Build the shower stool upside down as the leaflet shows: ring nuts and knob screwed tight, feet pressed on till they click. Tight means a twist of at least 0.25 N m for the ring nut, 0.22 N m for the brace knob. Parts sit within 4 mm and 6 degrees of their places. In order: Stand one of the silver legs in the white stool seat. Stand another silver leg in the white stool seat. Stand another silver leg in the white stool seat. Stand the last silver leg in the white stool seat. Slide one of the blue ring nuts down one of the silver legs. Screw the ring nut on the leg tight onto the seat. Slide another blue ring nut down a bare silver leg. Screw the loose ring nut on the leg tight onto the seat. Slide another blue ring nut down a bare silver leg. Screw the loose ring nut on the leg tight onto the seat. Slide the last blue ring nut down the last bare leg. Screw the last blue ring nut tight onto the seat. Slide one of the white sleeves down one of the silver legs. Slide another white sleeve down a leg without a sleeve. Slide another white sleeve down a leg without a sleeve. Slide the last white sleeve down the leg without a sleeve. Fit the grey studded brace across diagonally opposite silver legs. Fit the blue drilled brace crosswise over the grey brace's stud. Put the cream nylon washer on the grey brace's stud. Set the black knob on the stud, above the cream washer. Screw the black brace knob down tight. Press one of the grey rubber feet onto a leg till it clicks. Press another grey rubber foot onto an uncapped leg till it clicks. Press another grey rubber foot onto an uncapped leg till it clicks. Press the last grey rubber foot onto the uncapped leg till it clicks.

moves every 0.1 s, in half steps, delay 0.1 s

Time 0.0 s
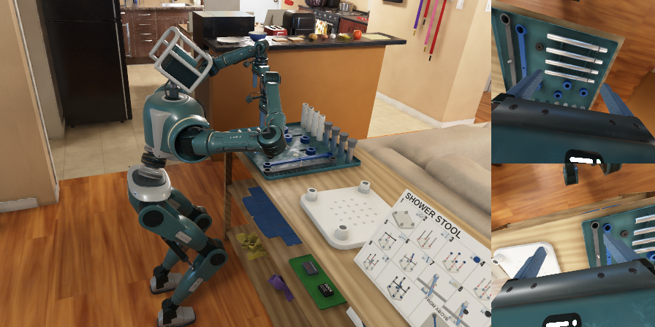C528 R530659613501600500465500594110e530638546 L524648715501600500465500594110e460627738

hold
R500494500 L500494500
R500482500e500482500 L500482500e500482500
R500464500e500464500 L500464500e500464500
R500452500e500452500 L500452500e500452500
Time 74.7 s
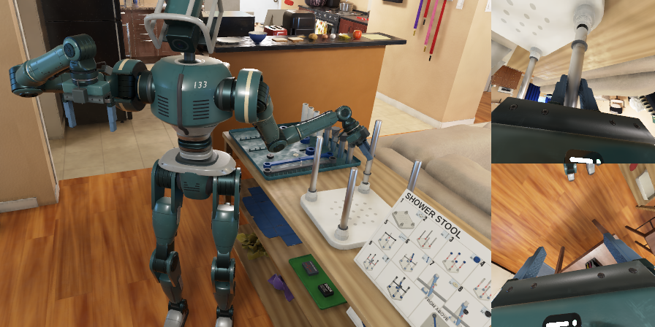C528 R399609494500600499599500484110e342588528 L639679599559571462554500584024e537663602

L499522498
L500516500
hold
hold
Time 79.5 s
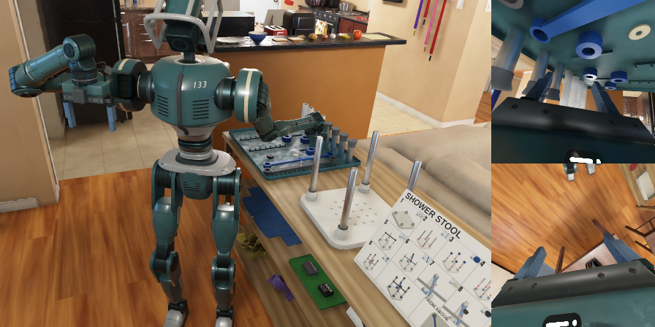C528 R399609494500600499599500484110e342588528 L598704697518570569403500525074e530657612

hold
L498500501
L500500500
L500508500
L500546496
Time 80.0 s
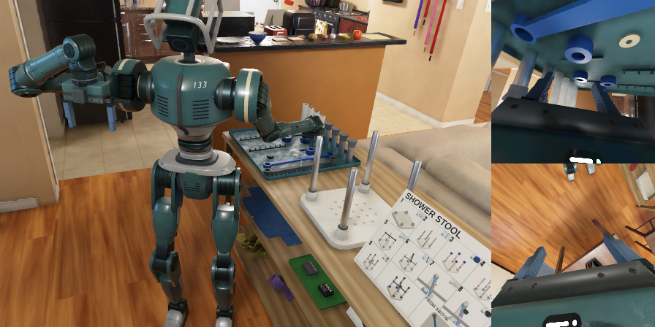C528 R399609494500600499599500484110e342588528 L594707699513570570402500518074e531657612

L499584494499502503500
L499582494
L498554496
L499524498
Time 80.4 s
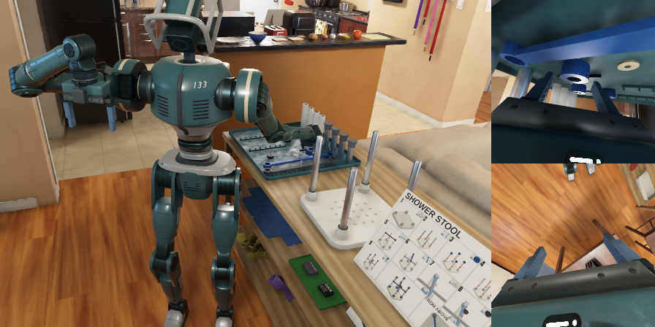C528 R399609494500600499599500484110e342588528 L594720698512571569402499519074e536656610

hold
L500500500
L498500501500500500460
L498500501500500500460
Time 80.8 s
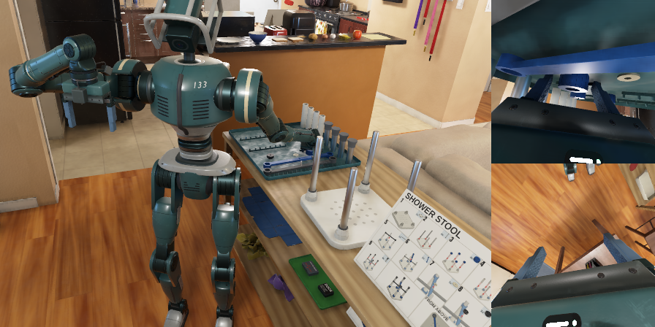C528 R399609494500600499599500484110e342588528 L594723697513571569402499519074e538656610

L500500500500500500460
L500500500500500500460
L500500500500500500460
L500500500500500500490
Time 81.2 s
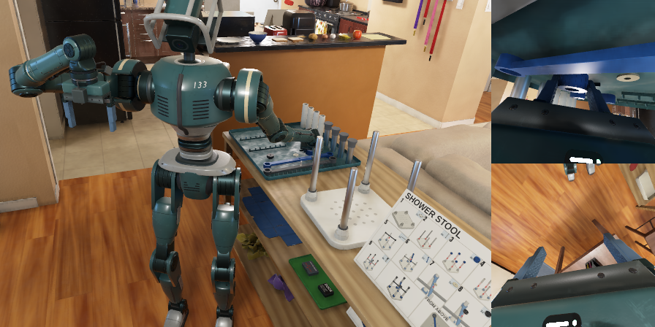C528 R399609494500600499599500484110e342588528 L594723697513571569402499519050e538656610

L500492500500500500490
L502454499500500500490
L507410496
L515386490500502500500
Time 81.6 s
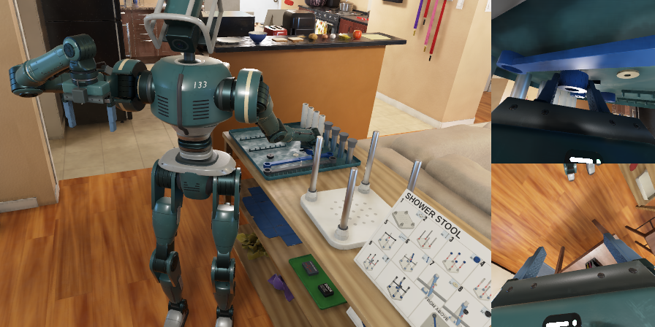C528 R399609494500600499599500484110e342588528 L594720697513571570402499519050e536657610

L523388484500506500500e478500509
L530390480500508500500e491494509
L532388479500508500500
L533388476500508500500
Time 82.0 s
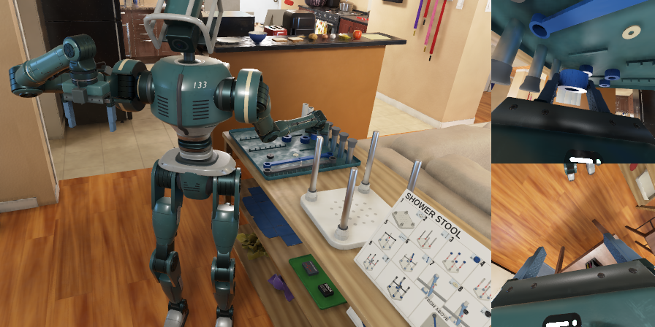C528 R399609494500600499599500484110e342588528 L599694694516571569403499523050e530656613

L532388475500508500500
L532392466498508501500
L530392458500510500500
L526400446500510500500
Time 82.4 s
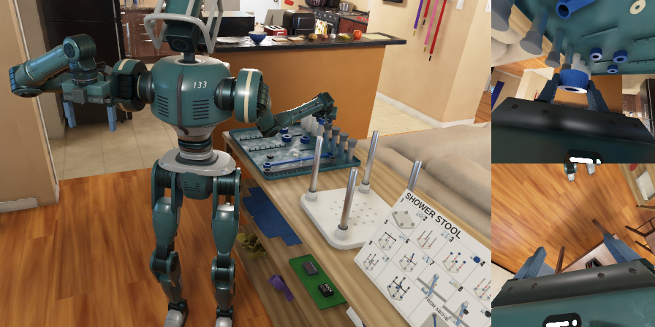C528 R399609494500600499599500484110e342588528 L605673689519571568404499528050e531652616

L524404436500510500500
L523412426500512500500
L519420418500514500500
L514426410498514501500
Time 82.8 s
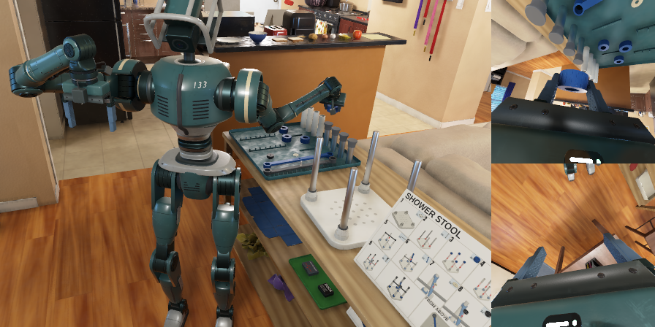C528 R399609494500600499599500484110e342588528 L610653676525571566406500535050e534649618

L513430406498512501500
L513432403500512500500
L513438410500512500500
L508460442
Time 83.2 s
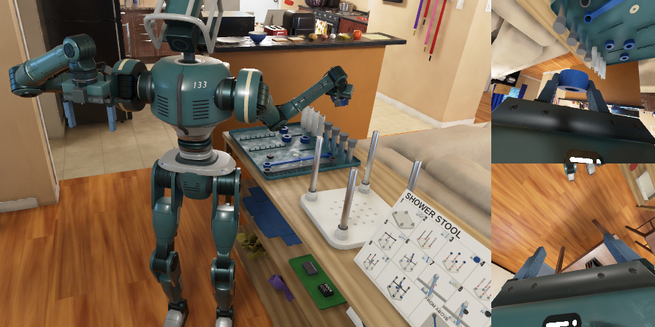C528 R399609494500600499599500484110e342588528 L613638657531571564410500544050e538647618

L502486479
hold
hold
B501500500
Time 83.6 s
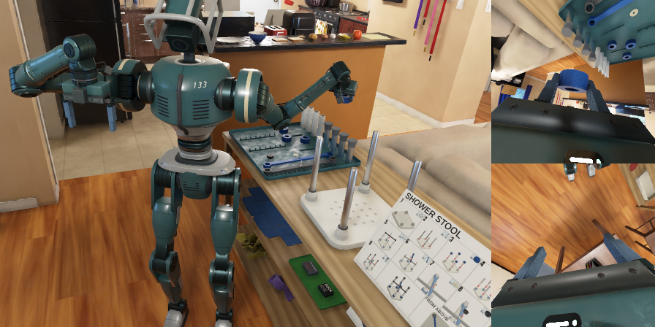C528 R399609494500600499599500484110e342588528 L614633650533571562412500547050e541645618

B508501500
B522502500
B538503500
B551504501
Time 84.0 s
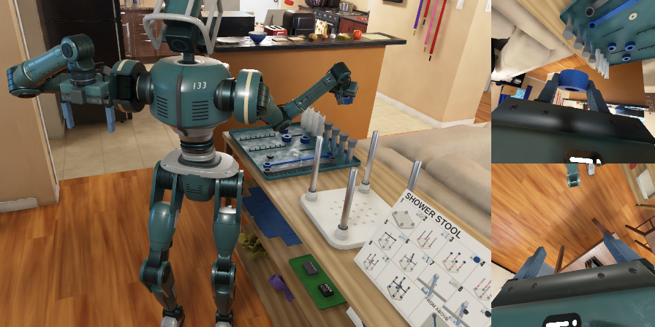C528 R399609489500600499599500484110e341588524 L614634645533571562412500547050e541645614

B559504501
B560504501
B556504500
B547504500
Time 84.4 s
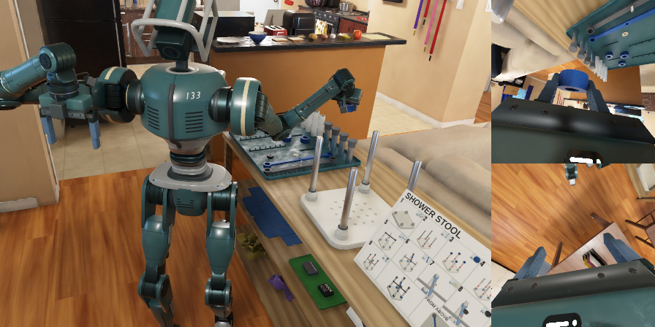C528 R397609464500600499599500484110e339588501 L611633620533571563412500547050e539645591

B535503500
B519502500
L501502506
hold
